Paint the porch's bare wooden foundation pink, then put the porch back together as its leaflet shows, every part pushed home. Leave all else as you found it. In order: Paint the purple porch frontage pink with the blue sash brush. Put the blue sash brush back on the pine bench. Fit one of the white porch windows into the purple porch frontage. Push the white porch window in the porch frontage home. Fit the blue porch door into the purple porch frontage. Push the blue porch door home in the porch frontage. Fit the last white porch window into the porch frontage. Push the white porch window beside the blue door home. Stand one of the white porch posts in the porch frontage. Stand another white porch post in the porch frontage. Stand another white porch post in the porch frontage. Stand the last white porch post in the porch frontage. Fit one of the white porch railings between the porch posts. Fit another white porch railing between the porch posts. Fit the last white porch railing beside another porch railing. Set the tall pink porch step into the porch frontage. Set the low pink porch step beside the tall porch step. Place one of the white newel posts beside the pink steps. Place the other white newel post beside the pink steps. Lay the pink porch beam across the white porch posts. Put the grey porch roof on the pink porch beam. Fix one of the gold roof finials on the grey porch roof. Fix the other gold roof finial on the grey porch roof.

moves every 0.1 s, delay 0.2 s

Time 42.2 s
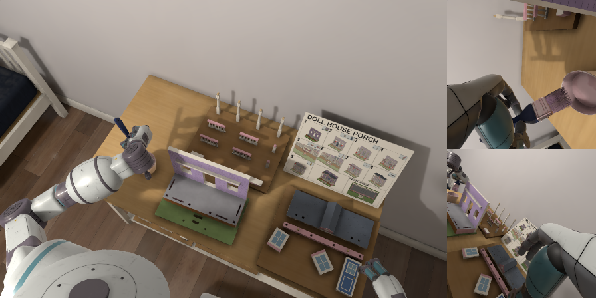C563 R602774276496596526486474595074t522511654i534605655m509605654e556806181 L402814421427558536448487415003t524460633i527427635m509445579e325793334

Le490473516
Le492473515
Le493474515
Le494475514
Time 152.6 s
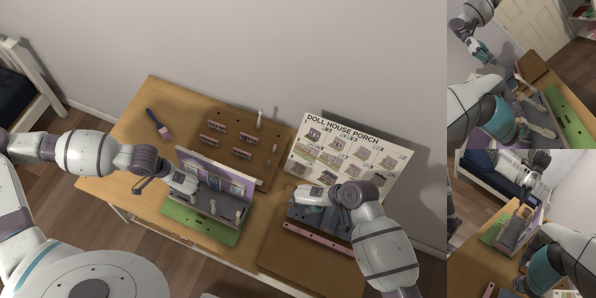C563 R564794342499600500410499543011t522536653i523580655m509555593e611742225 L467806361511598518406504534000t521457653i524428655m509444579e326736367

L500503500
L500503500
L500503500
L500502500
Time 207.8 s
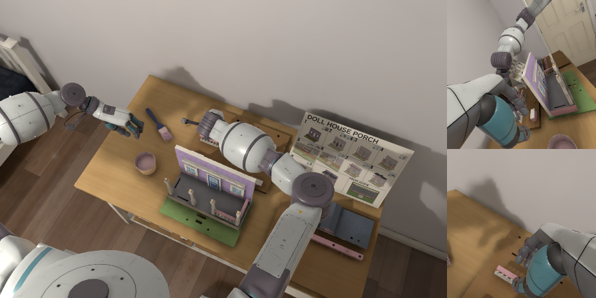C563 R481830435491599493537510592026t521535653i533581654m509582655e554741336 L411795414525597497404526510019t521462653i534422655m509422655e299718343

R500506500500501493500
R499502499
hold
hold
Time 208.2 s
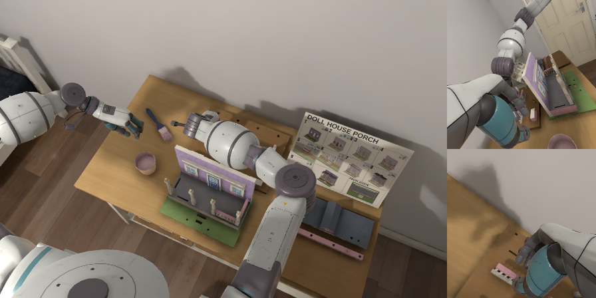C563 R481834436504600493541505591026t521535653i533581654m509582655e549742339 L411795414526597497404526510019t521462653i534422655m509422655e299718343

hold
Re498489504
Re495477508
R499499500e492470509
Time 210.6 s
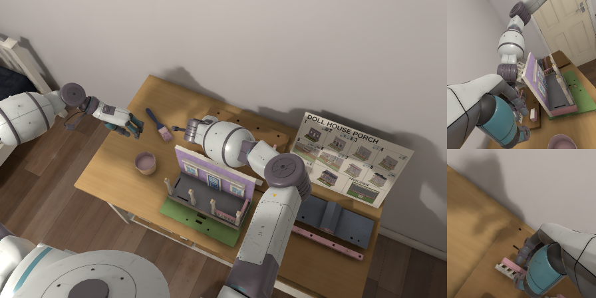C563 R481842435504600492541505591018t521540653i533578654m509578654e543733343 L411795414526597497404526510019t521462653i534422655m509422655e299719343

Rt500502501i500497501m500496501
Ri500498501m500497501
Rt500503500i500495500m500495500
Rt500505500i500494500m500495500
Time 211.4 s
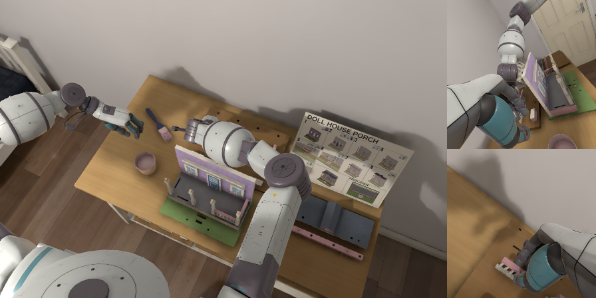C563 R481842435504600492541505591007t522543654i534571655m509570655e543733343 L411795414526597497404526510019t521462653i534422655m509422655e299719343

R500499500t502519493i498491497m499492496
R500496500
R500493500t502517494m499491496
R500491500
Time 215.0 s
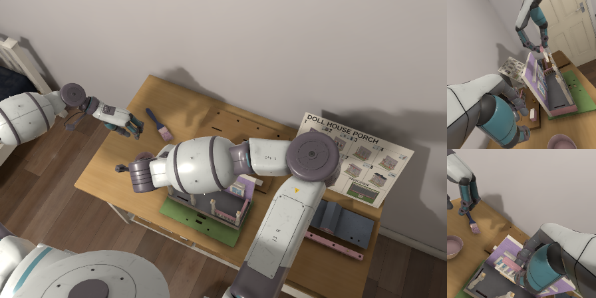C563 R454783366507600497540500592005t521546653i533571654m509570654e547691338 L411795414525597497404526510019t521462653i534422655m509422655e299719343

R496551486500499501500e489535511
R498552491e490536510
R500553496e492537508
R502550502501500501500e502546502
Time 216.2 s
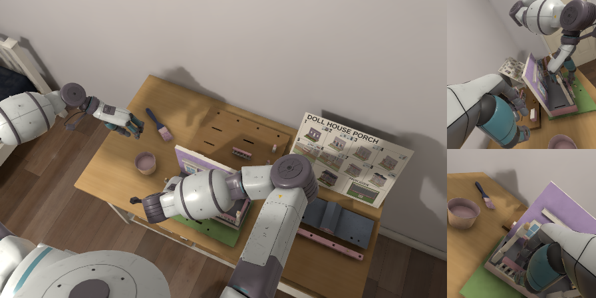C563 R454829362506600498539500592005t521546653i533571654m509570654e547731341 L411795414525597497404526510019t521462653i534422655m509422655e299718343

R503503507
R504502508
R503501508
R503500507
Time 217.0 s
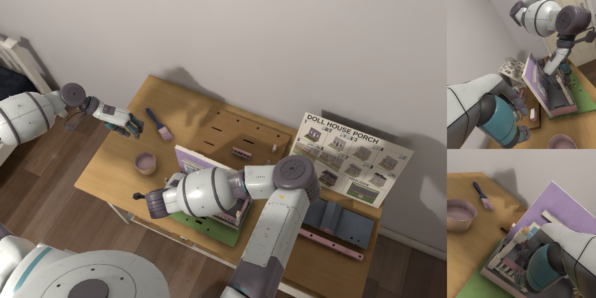C563 R456830367506600498539500592005t521546653i533571654m509570654e549731340 L411795414526597497404526510019t521462653i534422655m509422655e299718343

R500503500
R500503500
R500503500e498499502
hold
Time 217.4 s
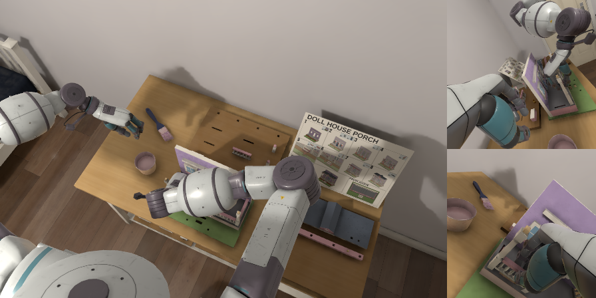C563 R456831367506600498539500592005t521546653i533571654m509570654e549732340 L411795414525597497404526510019t521462653i534422655m509422655e299718343

hold
hold
hold
R500502500
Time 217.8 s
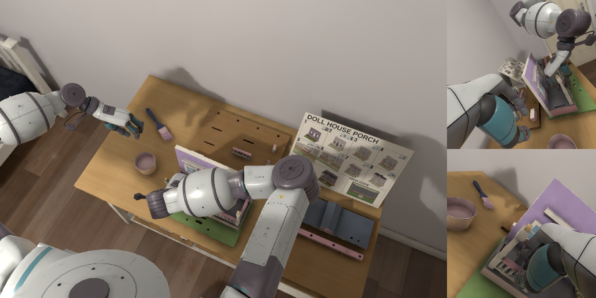C563 R456832367506600498539500592005t521546653i533571654m509570654e548732341 L411795414526597497404526510019t521462653i534422655m509422655e299719343

R500503500500501499500
R500504500499501498500
R499504500499501498500
R500504500
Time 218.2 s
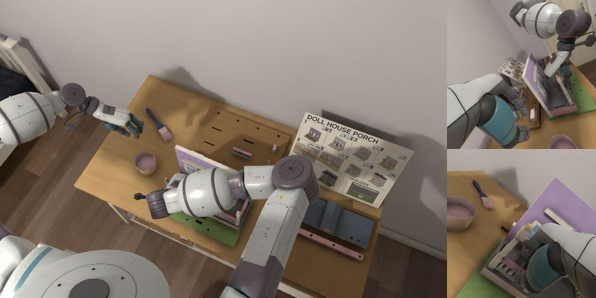C563 R456832367507600498540499592005t521546653i533571654m509570654e547732341 L411795414525597497404526510019t521462653i534422655m509422655e299719343

R500503500t500512496i499493498m500494497
Rt500504499i500498499m500498499
Rt500499500i500501500m500501500
hold
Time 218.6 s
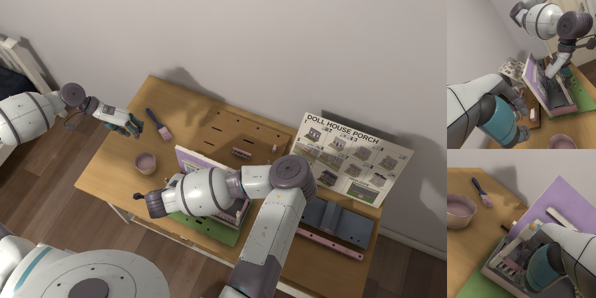C563 R456833367508600497540499592005t521545653i533571654m509571654e546733342 L411795414526597497404526510019t521462653i534422655m509422655e299719343

Rt500499500i500501500m500501500
Ri500501500m500501500
Rt500498500i500503500m500503500
Rt500495500i500505500m500505500
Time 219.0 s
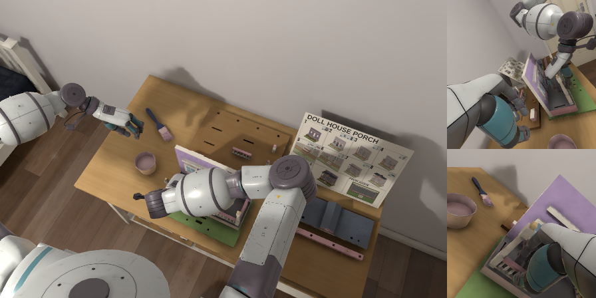C563 R456834367508600497540500592009t521543653i533573654m509572654e546733342 L411795414525597497404526510019t521462653i534422655m509422655e299719343

Ri500504500
hold
hold
hold
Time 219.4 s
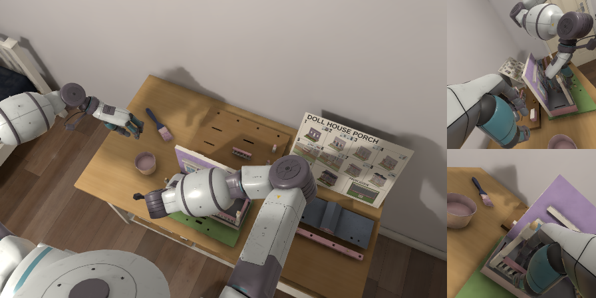C563 R456834367508600497540500592018t521539653i533578654m509577654e546733342 L411795414526597497404526510019t521462653i534422655m509422655e299719343

R500492500 L505499499500498502500
R500484500 L512499499499495504500
R500477500e503484500 L527499498499492507500
R501474500499499500500e504480499 L541503498499489509500t500501500i500499500m500499500
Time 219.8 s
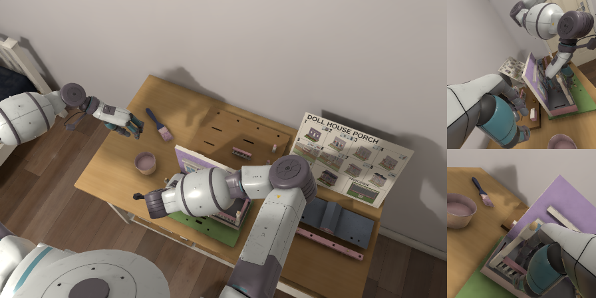C563 R456832367508600497540499592019t521539653i533578655m509577654e547732342 L412795414524597497403524508019t521462653i534422655m509422655e300718344

R501464502497497500500e509472497 L552505499499487510500t500503500i500497500m500496500
R502455503495494501500e514465494 L555508500499486510500
R506449503494491501500e522460489 L556509501500486509500
R511447501494488502500e530460482 L555511503500486509500t500501500e548477538
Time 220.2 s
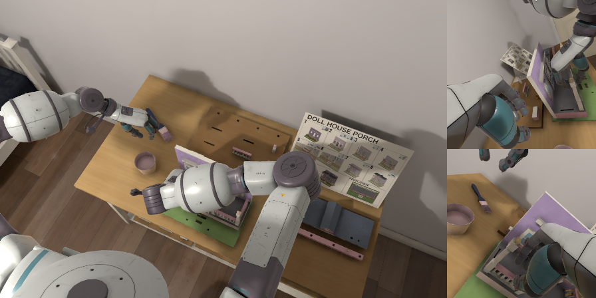C563 R456818367508600495537502593019t521539653i533578655m509577654e550720340 L429796413511599497401510491023t521464653i534420655m509420655e311710356

R520450498494485503500e541462471 L555511504501486509500e551486537
R529455495494483504500e549467461 L554514505501485509500e554492535
R537463493495482504500e555475452 L554515507502484508500
R543471491496482504500e557483445 L554517508502484507500
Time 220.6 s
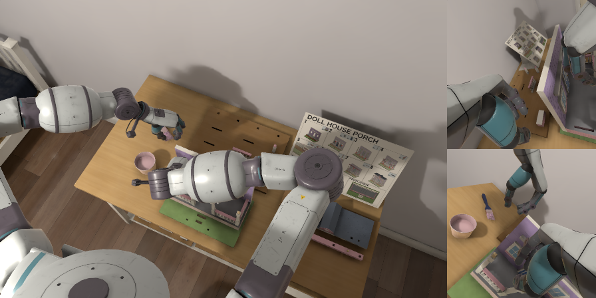C563 R462797367507599488519510598019t521539653i533578655m509577654e566704329 L451801415497600497405497470025t521465653i534419655m509419655e333704372

R547478489498482504500e557491438 L553518509503484506500
R549484487499482505500e555497432 L551520508503483505500
R551489486499481505500e551502428 L550521508504483504500
R553492486499481504500e546506426 L549523507504483504500
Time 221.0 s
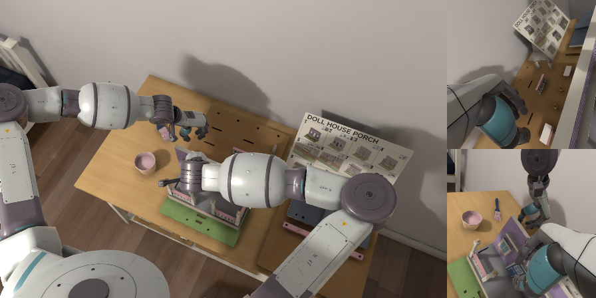C563 R480785362506599486491515599019t521539653i533578655m509577654e589699304 L473809418487599497415488448026t521465653i534419655m509419655e360702383

R555496486500482504500e539509425 L549524505504483502500
R555498486501482504500e532511425 L548525504504483501500
R555502486501482503500e525514430 L547527501504483499500
R555504486501483503500e519515434 L546527498504484498500
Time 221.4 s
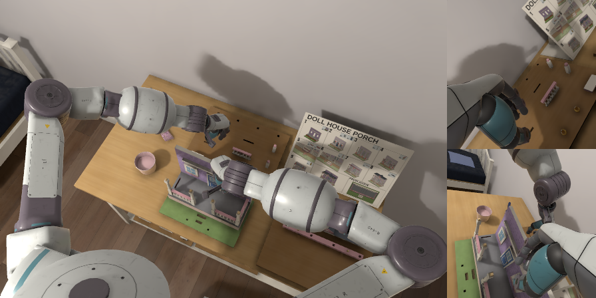C563 R502782356504599487464513592019t521539653i533578655m509577654e606702272 L494819421484599497432487428026t521465653i534419655m509418655e385710388

R555507486501483503500e514517439 L541529495503484497500
R554507487502483503500e510516444 L535525494503485496500
R554509487502483502500e506516452 L523519495502489496500
R553511486502483502500e503515459 L511514497501493497500
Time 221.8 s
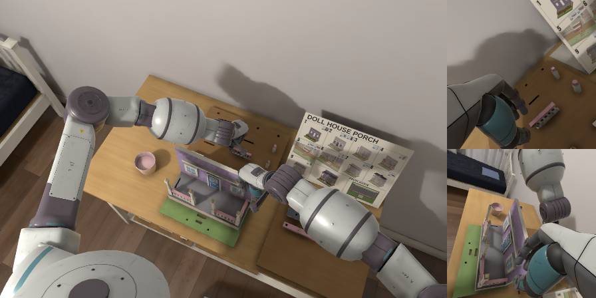C563 R526783351502600491440509580019t521539653i533578655m509577654e612709246 L513830420487599497451491413026t521465653i534419655m509418655e405721388

R553512487502482502500 L503506500501496498500
R551514488502482501500
R548517489502483501500
R542516491502484501500
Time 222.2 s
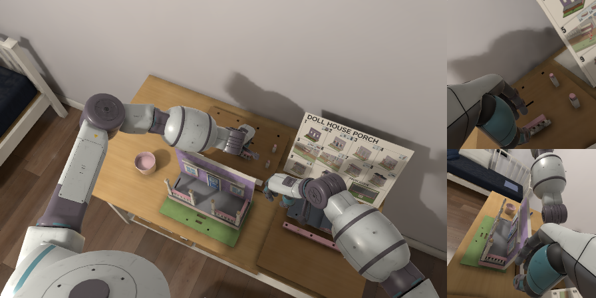C563 R551788345501600497420502559019t521539653i533578655m509577654e613715230 L517834418491600497459494409026t521465653i534419655m509418655e408724388

R529513495502488501500
R515509498501492500500
hold
R500501500
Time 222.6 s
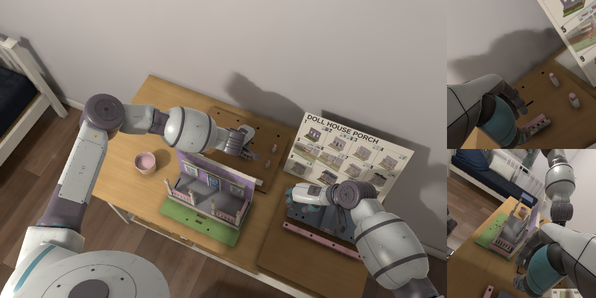C563 R564794342499600501410498544019t521539653i533578655m509577654e613718227 L518835418491600498459494409026t521465653i534419655m509418655e408724388

hold
hold
hold
hold
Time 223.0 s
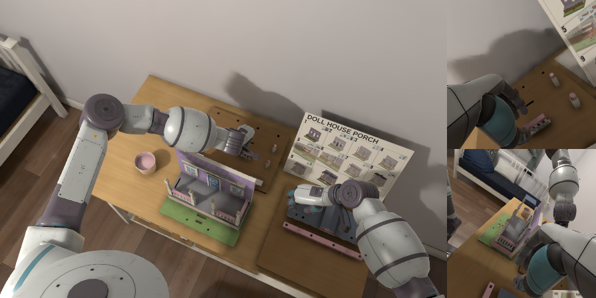C563 R564794342499600500410499543019t521539653i533578655m509577654e613718227 L517834418491600498459494409026t521465653i534419655m509418655e408724388

L500505500
L500510500t500498500i500503500m500502500
L500515499t500497499i500503499m500501499
L500515500t501491498i499506498m500504498
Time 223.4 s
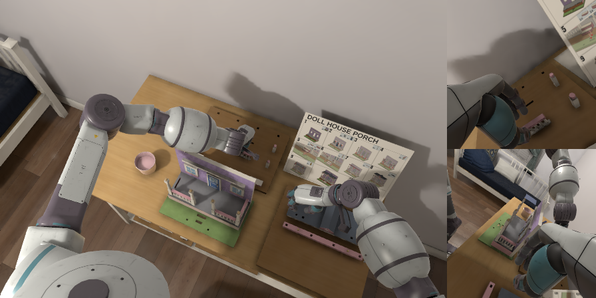C563 R564794342499600500410499543019t521539653i533578655m509577654e613718227 L517836418491600498459494409026t521465653i534419655m509419655e408726388

L500512500t500498500i500501500m500503500
L500509500t500497500i500502500m500502500
L500505500t501492498i499505499m500504499
L500502500t500501500i500500499m501500500
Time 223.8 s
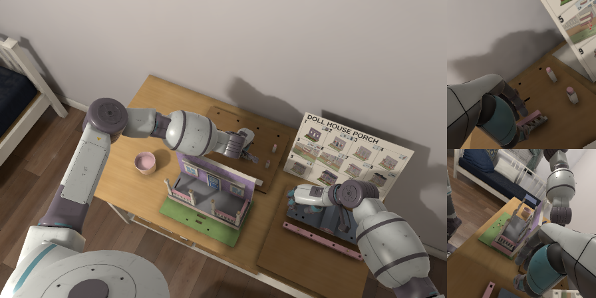C563 R564794342499600500410499543019t521539653i533578655m509577654e613718227 L518842418491600497459494409016t522460653i534423654m509422654e409730387

Lt499505501i500497501m500499501
Lm500499501
Lm500504501
hold
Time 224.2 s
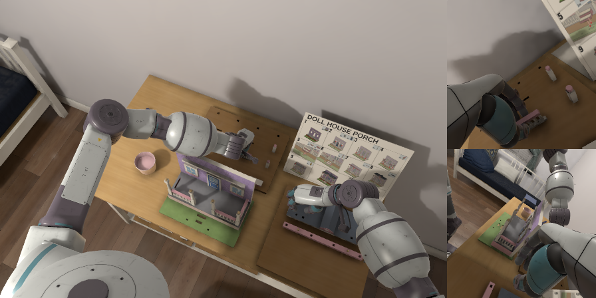C563 R564794342499600500410499543019t521539653i533578655m509577654e613718227 L517842418491600498459494409018t521461653i533423655m509423654e409730387

Lm500505500
Lm500506499
Lm500506500
Lm500505500
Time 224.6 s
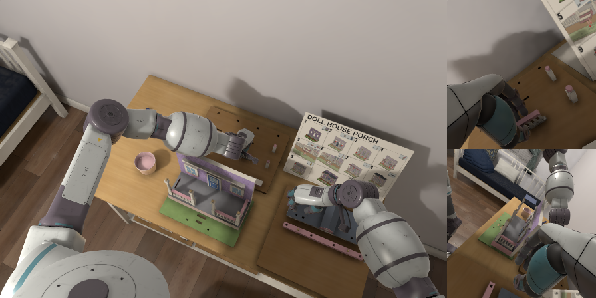C563 R564794342499600500410499543019t521539653i533578655m509577654e613718227 L518842418491600498459494409016t521462653i533422655m509428655e409730387

Li500501500m500502500
Lt501492498i500505498m500502498
Lt502485496i499508498m499505497
L500499500t502481495i499509497m499507496
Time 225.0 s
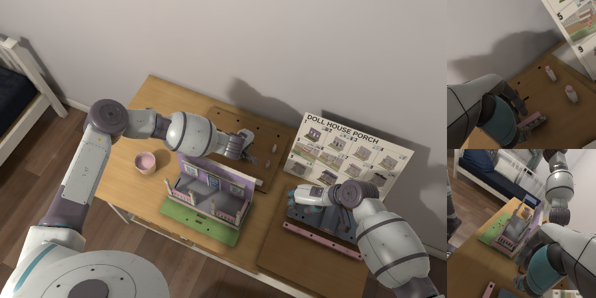C563 R564794342499600500410499543019t521539653i533578655m509577654e613718227 L518842418491600498459494409012t521461653i533424654m509433654e409730387

L500496500t501485495m499509495
L500493500t501486496i500504499m499511495
L500491500m499512495
L500490500i499504499
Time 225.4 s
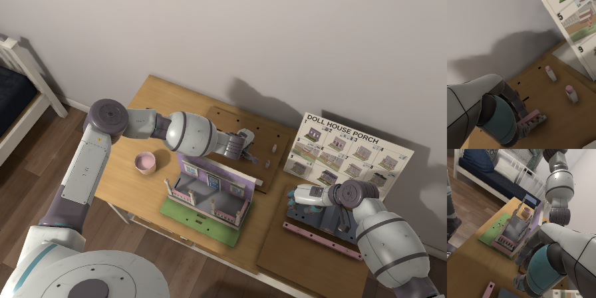C563 R564794342499600500410499543019t521539653i533578655m509577654e613718227 L518842418491600498459494409005t522456652i533430653m509431654e409730387

L500489500i499505498
L500489500
L500493500
hold
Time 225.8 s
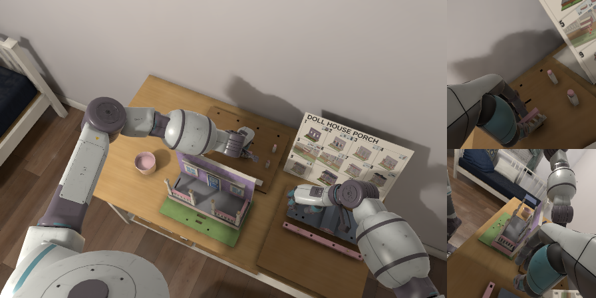C563 R564794342499600500410499543019t521539653i533578655m509577654e613718227 L518837418492600498459494409005t523457652i533429653m510433654e407727388

hold
L498491500500503500500e496490502
Re500497501 L494481501500507499500e487483503
L484472503499512499500e470477503
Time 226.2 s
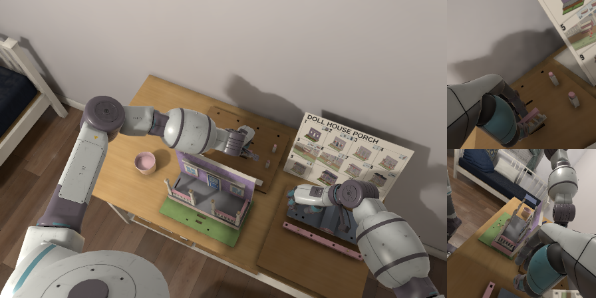C563 R564794342499600500410499543019t521539653i533578655m509577654e613718227 L518836418491600498458494409005t523457652i533429653m510433654e407726388

L472469504498516498500e456475502
L459470505497518497500e444475500
L451473504497518497500t499486495e438476496
L447477503497518498500e437478493
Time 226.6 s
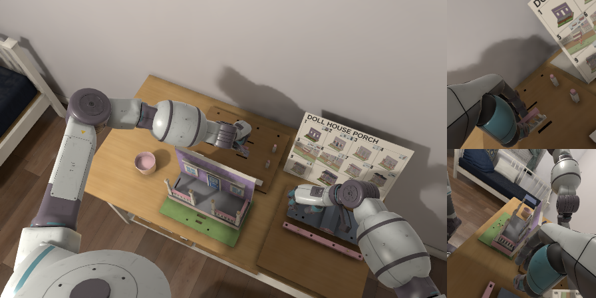C563 R564794342499600500410499543019t521539653i533578655m509577654e613717227 L507822420493600498439494421005t523457652i533429653m510433654e390715389

L446480502498518498500e440480489
L446485500498518498500e442482486
L445484499498518497500e443484483
L444487496498517498500e439500480
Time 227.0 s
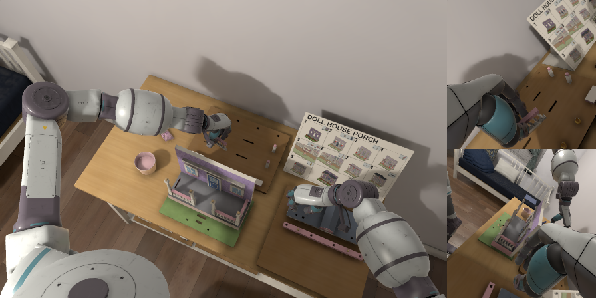C563 R564794342499600500410499543019t521539653i533578655m509577654e613717227 L484814421496600498420495440005t523457652i533429653m510433654e364706385

L443489495498517498500e439508477
L444489493499519498500
L445491491499519498500t498486496i499506498
L447494487499519499500
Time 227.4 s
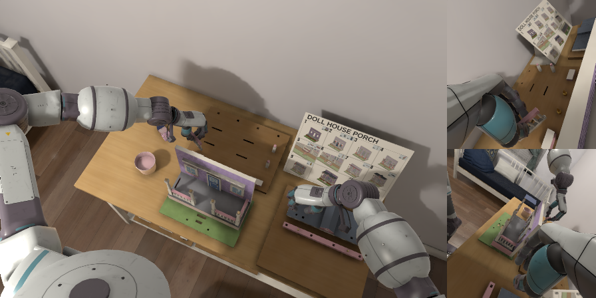C563 R564794342499600500410499543019t521539653i533578655m509577654e613717227 L460808419498600498407498464005t523457652i533429653m510433654e338707375

L450496485499519499500
L456498483500520499500e463515474
L462502481500520499500e472512478
L470506478500520499500e479511483
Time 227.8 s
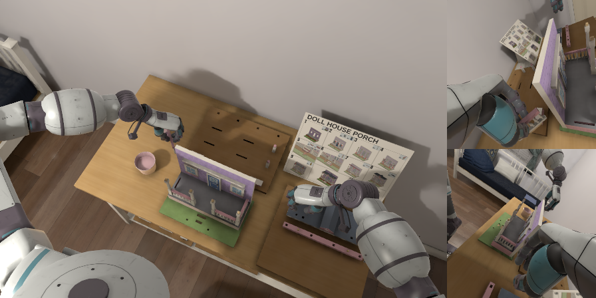C563 R564794342499600500410499543019t521539653i533578655m509577654e613717227 L440806413500600499400500492005t522457652i533430653m510433655e319714363

L477510476501519500500e485510487
L488517473501519501500e494510495
L499519472501520500500e502508502
L512526470501520501500
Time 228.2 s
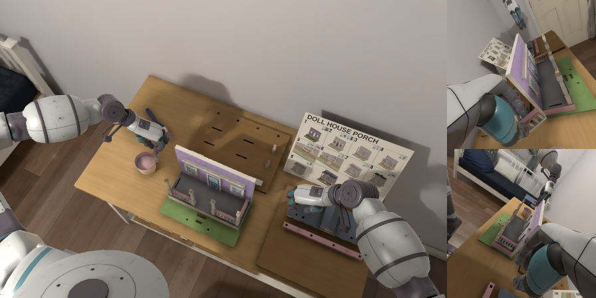C563 R564794342499600500410499543019t521539653i533578655m509577654e613717227 L430809404502600501401501516005t522457652i533430653m510433655e312718357

L524530471502518502500
L532531475503516502500
L533530479502514502500e533510524
L526522485502511501500e528507520
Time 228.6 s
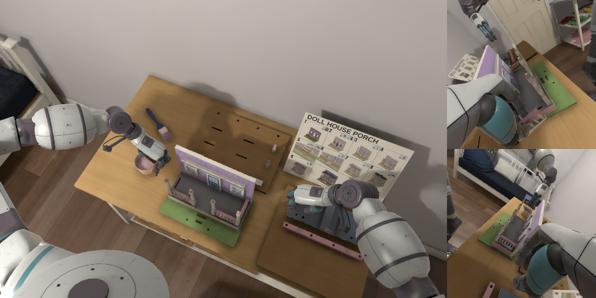C563 R564794342500600500410500543019t521539653i533578655m509577654e613717227 L436820392501600504410499543005t522457652i533430653m510433655e320723364

L516514491502508501500e519504513
L506508495
L502500500
hold
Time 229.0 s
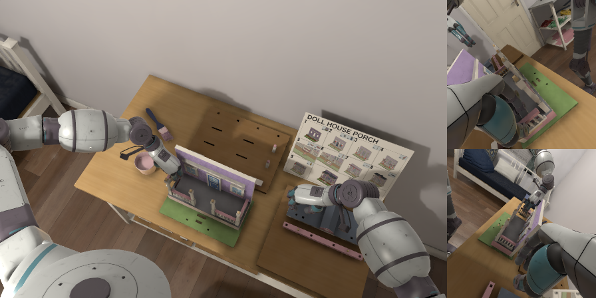C563 R564794342499600500410499543019t521539653i533578655m509577654e613717227 L446829386500600507417496556005t522457652i533430653m510433655e329725371

hold
L504502498500499500500
L507503496500498499500
L507503495t497487496
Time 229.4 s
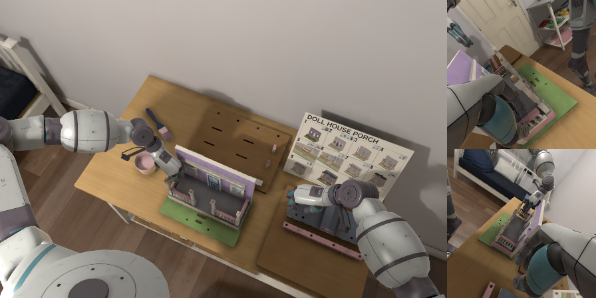C563 R564794342500600500410499543019t521539653i533578655m509577654e613717227 L446829386500600507417496556005t522457652i533430653m510433655e330726371

L506501496501500500500
L506500496
L506500496500500500500
L504502497
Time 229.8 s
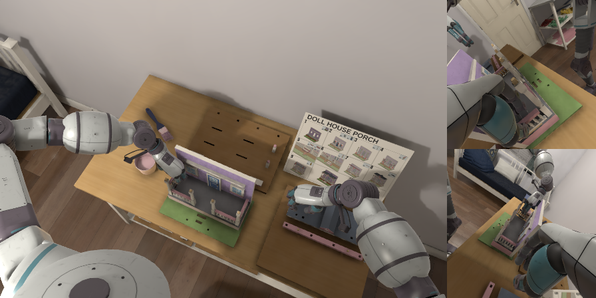C563 R564794342500600500410499543019t521539653i533578655m509577654e613717227 L449830384500600508416496555005t521457653i533430653m510433655e331726372

hold
L500503500
L500503500
L500504500
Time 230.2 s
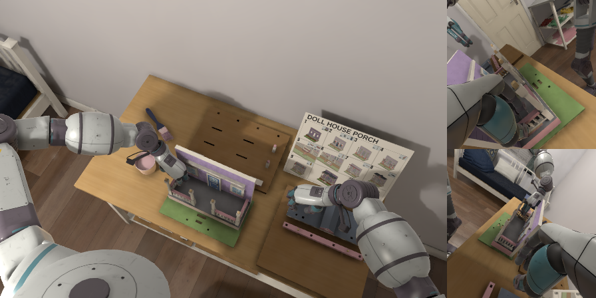C563 R564794342499600500410499543019t521539653i533578655m509577654e613717227 L450830384500600508416496555005t521457653i533430653m510433655e332727372

hold
L500502500
hold
hold
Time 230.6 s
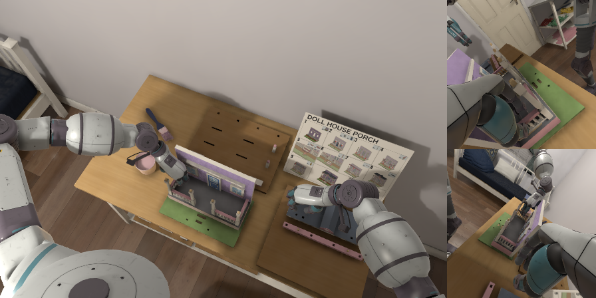C563 R564794342499600500410499543019t521539653i533578655m509577654e613717227 L450832383500600507416496555005t521457653i533430653m510433655e332727372

hold
L500502500
L500505500500499499500
L500506500
